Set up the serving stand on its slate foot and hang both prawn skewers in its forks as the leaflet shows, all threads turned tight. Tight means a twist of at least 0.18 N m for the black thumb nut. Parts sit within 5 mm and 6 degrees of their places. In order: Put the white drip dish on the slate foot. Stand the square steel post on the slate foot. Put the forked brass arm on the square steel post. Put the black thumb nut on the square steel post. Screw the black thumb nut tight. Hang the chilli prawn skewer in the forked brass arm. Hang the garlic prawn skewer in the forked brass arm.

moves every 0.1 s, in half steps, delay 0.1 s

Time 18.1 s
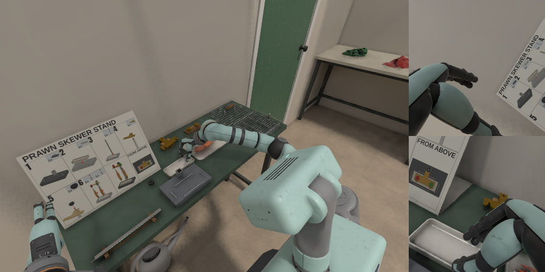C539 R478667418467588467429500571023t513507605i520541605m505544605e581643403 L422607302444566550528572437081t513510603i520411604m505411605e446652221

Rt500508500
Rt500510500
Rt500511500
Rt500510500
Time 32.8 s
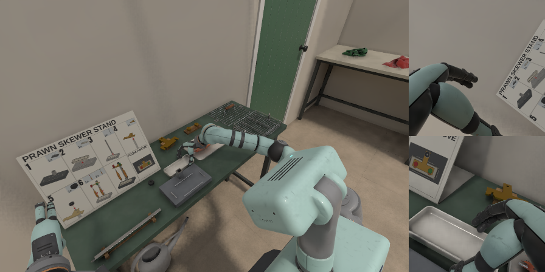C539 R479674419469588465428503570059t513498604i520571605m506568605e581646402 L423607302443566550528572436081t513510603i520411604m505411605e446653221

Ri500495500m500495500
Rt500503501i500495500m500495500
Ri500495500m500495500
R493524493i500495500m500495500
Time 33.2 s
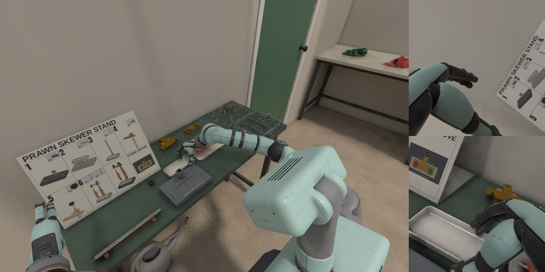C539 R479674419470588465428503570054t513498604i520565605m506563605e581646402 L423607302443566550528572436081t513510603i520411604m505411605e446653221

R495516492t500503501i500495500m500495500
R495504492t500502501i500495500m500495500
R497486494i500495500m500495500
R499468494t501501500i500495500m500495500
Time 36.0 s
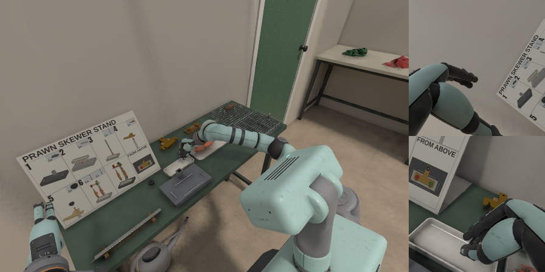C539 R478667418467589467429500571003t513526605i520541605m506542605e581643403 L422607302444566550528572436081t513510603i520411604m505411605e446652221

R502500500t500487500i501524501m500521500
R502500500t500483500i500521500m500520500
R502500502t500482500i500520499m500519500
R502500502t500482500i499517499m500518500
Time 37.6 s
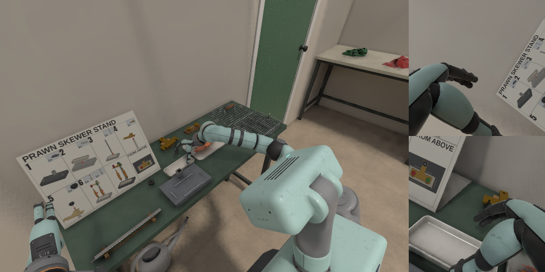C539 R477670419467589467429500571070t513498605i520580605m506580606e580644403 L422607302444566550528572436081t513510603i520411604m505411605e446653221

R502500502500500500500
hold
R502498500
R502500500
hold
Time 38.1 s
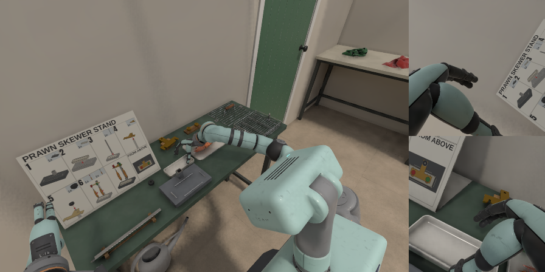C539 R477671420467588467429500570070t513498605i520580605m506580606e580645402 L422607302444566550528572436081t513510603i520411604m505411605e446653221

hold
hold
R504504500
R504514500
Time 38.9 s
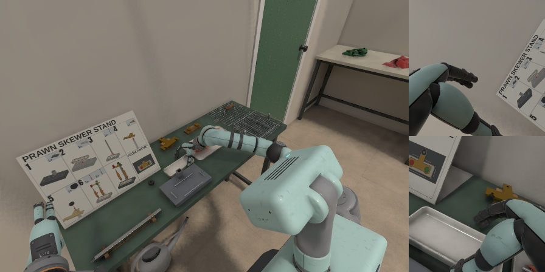C539 R477677420467588467429500570069t513498605i520579605m506580605e580648402 L422607302444566550528572436081t513510603i520411604m505411605e446653221

R504506498t500503500i500496500m500495500
Rt500498500i500496500m500495500
Ri500496500m500495500
Ri500496500m500495500
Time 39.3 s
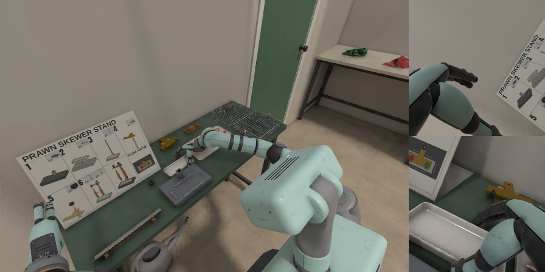C539 R477678420467588467429499570062t513499605i520574605m506573606e581649402 L422607302444566550528572436081t513510603i520411604m505411605e446653220

Ri500496500m500495500
Rt500499500i500495500m500499500
Ri500495500m500501500
Rt500499500i500495500
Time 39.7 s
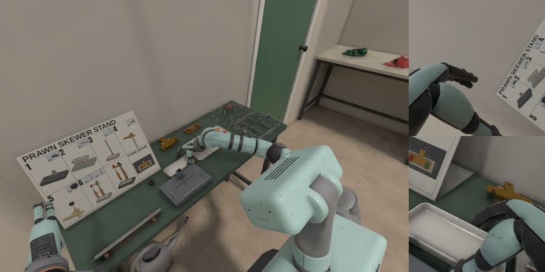C539 R477678420467588467429499570060t513497605i520569605m506570606e581649402 L422607302444566550528572436081t513510603i520411604m505411605e446653221

Rt500503501i500499500m500497500
Rt500514501i500495499m499492498
Rt501524501i499491499m499488497
R502496500t501526500i499488498m499489497
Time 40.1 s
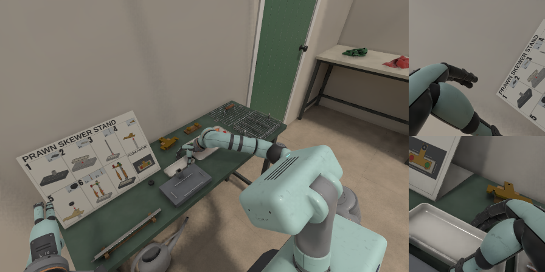C539 R477678420467588467429499570056t513499605i520568605m505568605e581649402 L422607302444566550528572436081t513510603i520411604m505411605e446653221

R502486500i499487498m500488497
R504474500t501524499
R504464500
R502456498
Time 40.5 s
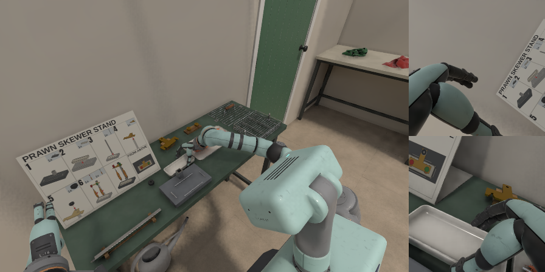C539 R477675420467588467429499570055t513500605i520567605m505567605e581648402 L422607302444566550528572436081t513510603i520411604m505411605e446653221

R502460498
R504472500
R504484500
hold
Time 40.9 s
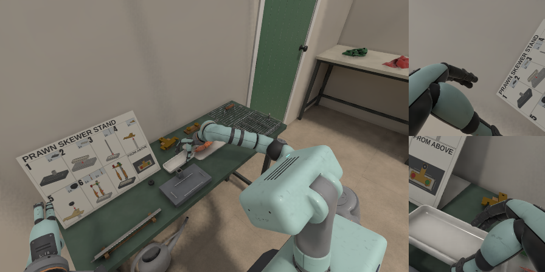C539 R477669420467589468429499570054t513500605i520567605m505567605e580644403 L422607302444566550528572436081t513510603i520411604m505411605e446653220

hold
R505478491
R506458481
R509440469498502502500
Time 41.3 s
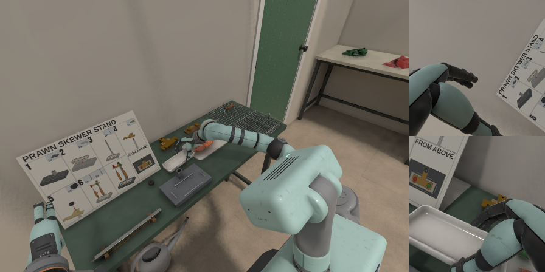C539 R477666419467589468429499570054t512500605i520567605m505567605e581643403 L422607302444566550528572436081t513510603i520411604m505411605e446653221

R512428459
R517430450
R522440441498502502500
R528464439
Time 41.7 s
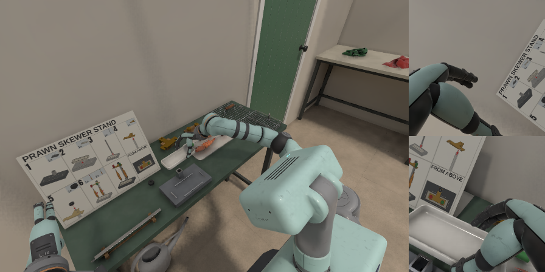C539 R480652409465588467430499571054t512500605i520567605m506567605e583636404 L422607302444566550528572437081t513510603i520411604m505411605e446653220

R530490441
R531518447498500500500
R530540455
R526550459498500500500
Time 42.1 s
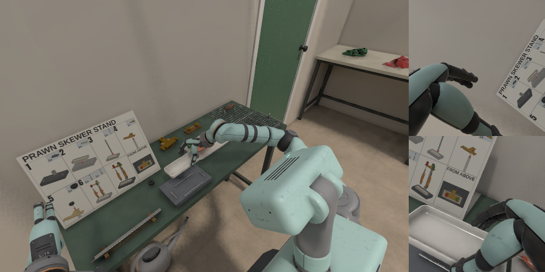C539 R486652396463587468431498572054t512500605i520567605m506567605e588635405 L422607302444566550528572436081t513510603i520411604m505411605e446653221

R524552463
R521544470500500502500e516520500
R516530478
R509514489498500500500
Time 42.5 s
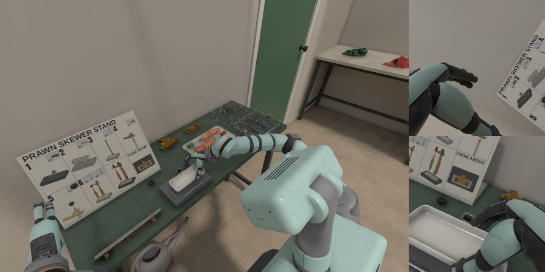C539 R490663389462587468431497573054t512500605i520567605m506567605e593640406 L422607302444566550528572436081t513510603i520411604m505411605e446653221

hold
hold
hold
R504506500
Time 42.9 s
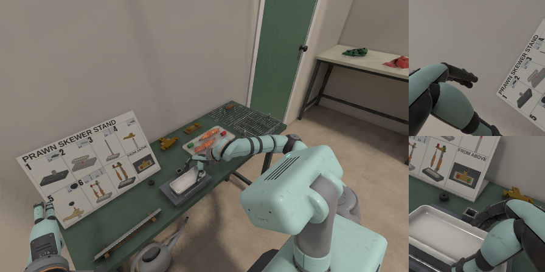C539 R490665388463587467431498573054t512500605i520567605m506567605e594641406 L422607302444566550528572436081t513510603i520411604m505411605e446653221

R504516502498500498500
R502520502
R502520502498500500500
R502514500
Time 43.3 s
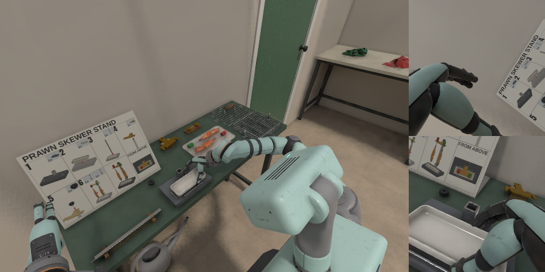C539 R490669389463587466431500573054t512500605i520567605m506567605e594643406 L422607302444566550528572436081t513510603i520411604m505411605e446653221

R502506500
R502502500
hold
hold
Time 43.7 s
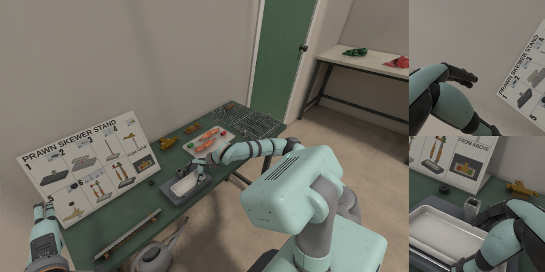C539 R490671389463586466431500573054t512500605i520567605m506567605e595644405 L422607302444566550528572436081t513510603i520411604m505411605e446653221

hold
Rt501512500i499493499m500494499 L505510506499500494500t500495501i500508501m500506500
Rt499500500i500499500m500499500 L507526513498500484500t500489501i500514501m500511500
Rt500499500i500501500m500501500 L510542521496500476500t500488501i500514501m500512500e498500502
Rt500499501i500502500m500502500 L513556527495502470500t500487500i500511500m500512500
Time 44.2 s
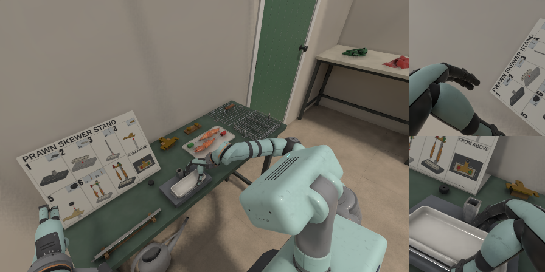C539 R490671389463586466431500573057t512498605i520567605m506567605e595645405 L423612304449571549534569436071t513503605i520421606m505418605e446652220

R504496498t501499501i500503500m500503500 L513562529495502468500t500488500i500511500m500512500
Rt501499500i500503500m500503500 L513564529495502466500t500488500i500511500m500512500
R506494497t500498500i500504500m500504500 L513566531494502464500t500489500i500506500m500512500
R508488499i500505500m500505500 L513566531494500464500t500489499i500504499m500504499e497502508
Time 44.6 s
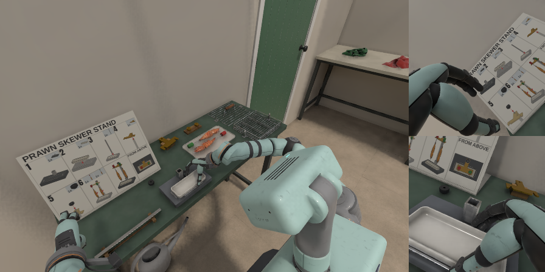C539 R490671389463586466431500573062t513497605i520571605m506571605e595645406 L426627311470583546549555433043t513489605i520434606m505432605e447653220

R510476501t500499500i500509500m500509500 L513568531494500464500t500501500i500502500m500501500e497508510
R513464505i500508500 L511570533494502462500t500498500i500503500m500502500e496510517
R517452506t500502500 L511568531494502464500t501487497i499508499m500509498e496512517
R523442508502502498500t500501500i500496500m500496500 L513566531494502464500t500499500i500501500m500502500e494516523
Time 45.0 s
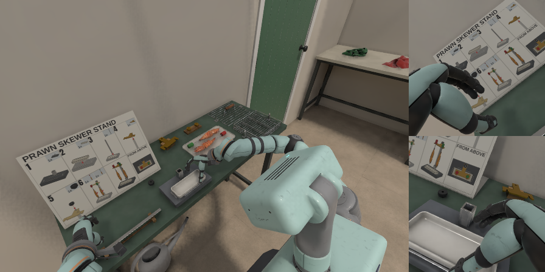C539 R493665389463586466431499573072t512495605i520579605m506579605e596642406 L429644318495591542562536430035t513485604i520438605m505436605e446654222

R533432505503506492500t500506499i500495500 L513566531494502464500t500491498i500505499m500504499e495522527
R542428502507510487500t500510499i500495500m500495500 L511566531495500466500t499506501i501497500m500497501e497524528
R556426498508512483500i500495500m500495500 L511564529495500468500e499528528
R570430499508514481500t500499500i500499500m500499500 L511560525495502470500i500497501e501528528
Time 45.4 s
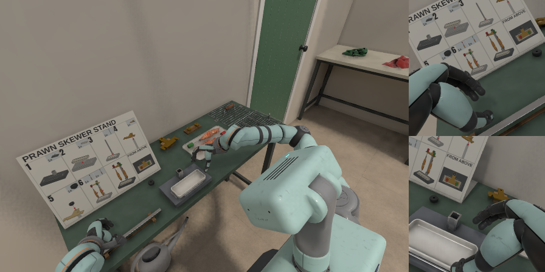C539 R500650391467590471436501577059t513503605i520575605m506575605e599630406 L432660326520590538569515429026t513479604i520441605m505440605e445659226

R583444506507512485500t500505501i500494500m500493500 L510546521495502474500e501524526
R594456515505506491500t500503500i500498500m500498500 L508532515496500482500
R601468524503502494500t501509500i500497500m500497500 L505514508
R601476526t501516498i500493500m500494499 L504500502
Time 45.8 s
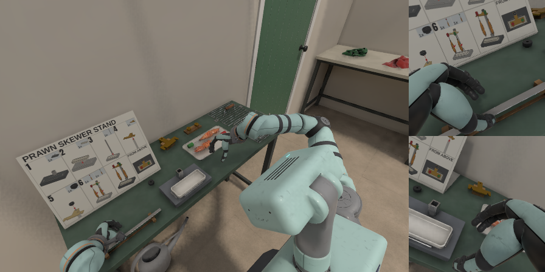C539 R519640393473594478442502581050t513507605i520570605m506570605e612618404 L433670330536587535569501428032t512483604i520439606m505438605e446664231

R601478526t500499500i500499500m499500500
R601478526t500496500i500501500m500502500
R599478526500500496500i500504500
R599478528t500496500
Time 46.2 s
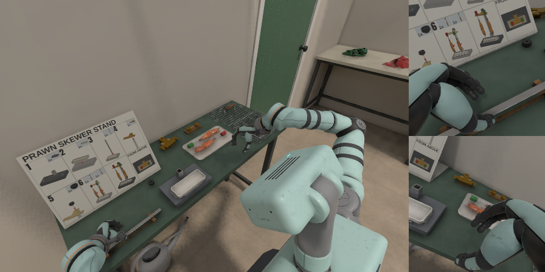C539 R541635399474594478442503581046t513510605i520569605m505569605e637613395 L434670330535587535569501428032t512483604i520439606m505438605e446664231

R600480530500498500500
R600480532498494502500
R600482536497492506500e558478414
R598484538495490511500
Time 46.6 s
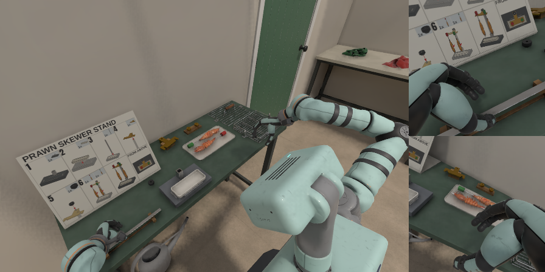C539 R563631406474594477439503580050t513508605i520570605m506571605e656605374 L434670330535587535569501428032t512483604i520439606m505438605e446664231

R595486541493488511500
R591488541493486511500
R572492531495488509500
R550494521497492506500
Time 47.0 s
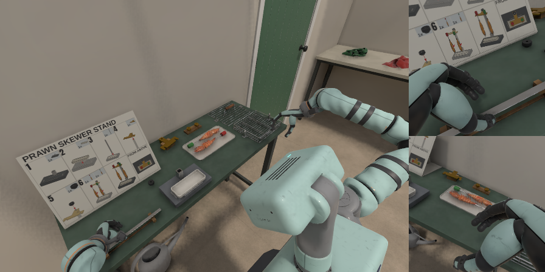C539 R583629415467589469432500574050t513508605i520571605m506571605e665605361 L434670330535587535569501428032t512483604i520439606m505438605e446664231

R525494510
hold
hold
R500498498
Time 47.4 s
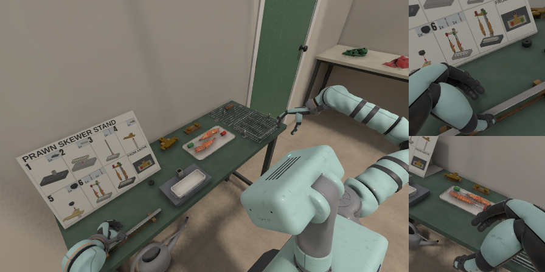C539 R588628417466588467431500572050t513508605i520571605m506571605e666606360 L434670330535587535569501428032t512483604i520439606m505438605e446664231

L502498498
L504506500
L506514503
L509522507
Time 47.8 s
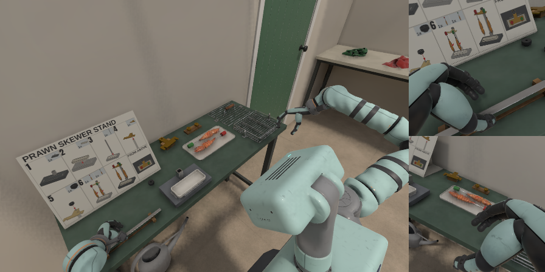C539 R588628417466588468431500572050t513508605i520571605m506571605e666605360 L434671330535587535569501428032t512483604i520439606m505438605e446665231

L511526509t501497500i500504499m500502500
L511522507t501495500i500506499m500504500
L508516503500500498500i500506500m500505500
L506508499t500496500m500504500
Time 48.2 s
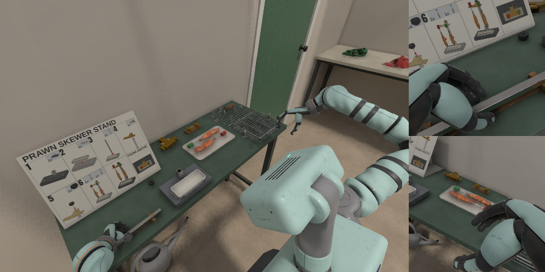C539 R588628417466588468431500572050t513508605i520571605m506571605e666605360 L436677332535587535569501428026t513480604i520443605m505441605e447668232

Lt500497500i500504500m500504500
Lt500497500i500505500m500505500
Lt500496500i500505500
Li500505500m500505500
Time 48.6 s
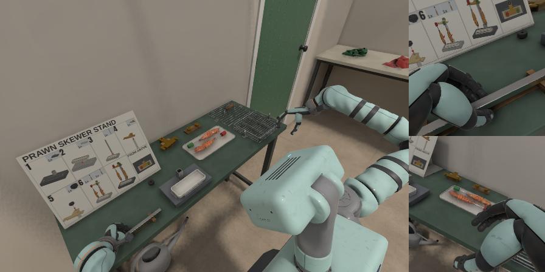C539 R588628417466588468431500572050t513508605i520571605m506571605e666605360 L437678332536587535569500428017t513477604i520448605m505446605e448669232

Lt500496500i500505500m500505500
Lt500496500i500501500m500505500
Li500499500m500505500
Lt500499500i500502500m500501500
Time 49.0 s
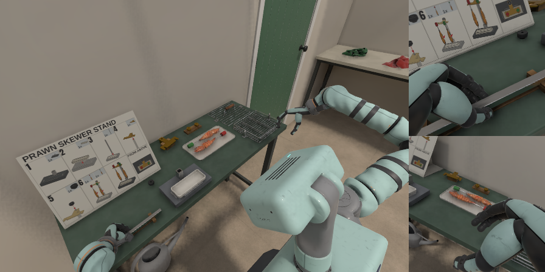C539 R588628417466588468431500572050t513508605i520571605m506571605e666605360 L437678332536587535569500428010t513473605i520450606m505451606e448669232

L500494500t500494498i499506498m500503498
L500478500t501488495i499509497m499506496
L502460498t501484494i498509497m499507496
L502452498
L502454498t502484495e489480509
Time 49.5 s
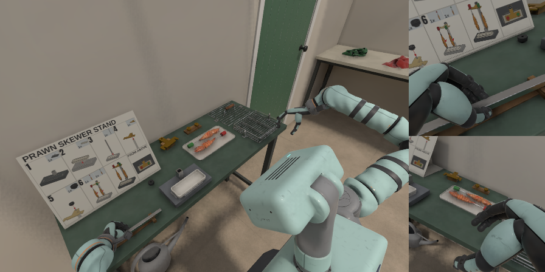C539 R588628417466588468431500572050t513508605i520571605m506571605e666605360 L437674333536587535569500428007t513472604i520453605m505452604e446666233

L500470498
L500488498
hold
hold
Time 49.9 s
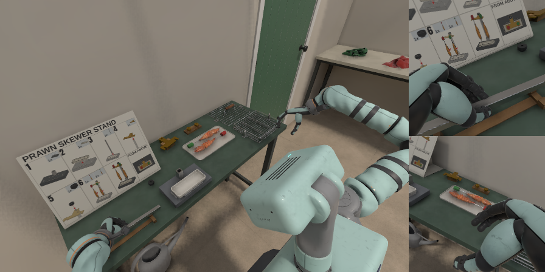C539 R588628417466588468431500572050t513508605i520571605m506571605e666605360 L437668333536587535569500428007t513472604i519452606m505452605e445663234

L509480509503506508500
L516462522502514518500
L526446538503522528500
L533430551503526534500
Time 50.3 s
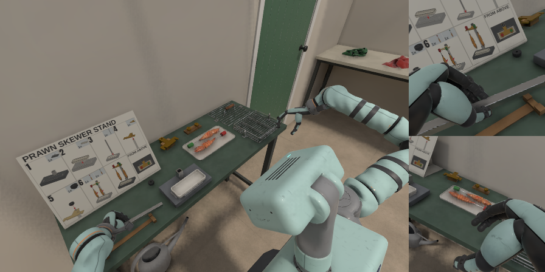C539 R588628417466588468431500572050t513508605i520571605m506571605e666605360 L439663336530590533563507423007t513472604i519452606m505452605e443661237

L536424555504530538500
L536422555504530538500e486472582
L538426554504530538500e491474585
L540430552504530538500e496472581
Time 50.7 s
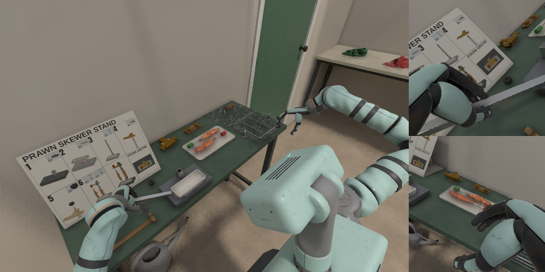C539 R588628417466588468431500572050t513508605i520571605m506571605e666605360 L445649347513594530543522413007t513472604i519452606m505452605e439654252

L540442552504532538500
L539456550504532538500
L541468548504530540500
L543474548506530538500
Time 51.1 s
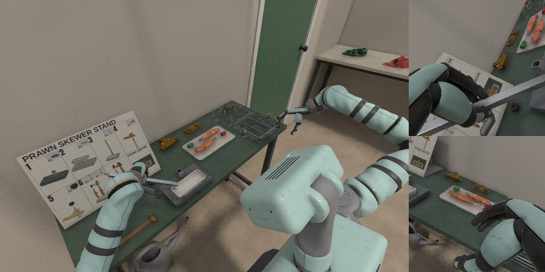C539 R588628417466588468431500572050t513508605i520571605m506571605e666606360 L454636361489594532508533406007t513472604i519452606m505452605e439648269

L543476546506530538500
L541478546504530538500
L541480544504530538500
L540484542504530538500
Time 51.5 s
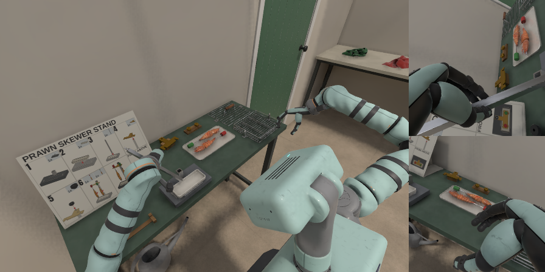C539 R588628417466588468431500572050t513508605i520571605m506571605e666606360 L463632373470587539476533409007t513472604i520452606m505452605e442645282

L536488539504530538500e523506546
L534490537504532538500
L532494535504532538500
L530496533506530538500
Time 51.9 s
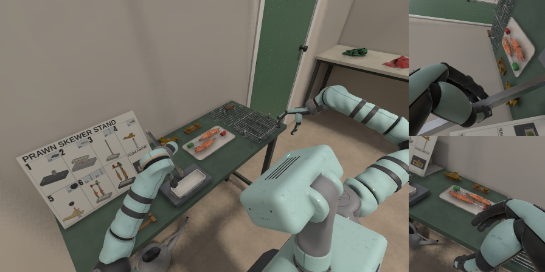C539 R588628417466588468431500572050t513508605i520571605m506571605e666606360 L470629383456575550447523419007t513472604i520452606m505452605e447645292

L530496533506530538500
L527496531504528536500
L523496524503522528500
L516496514502516520500
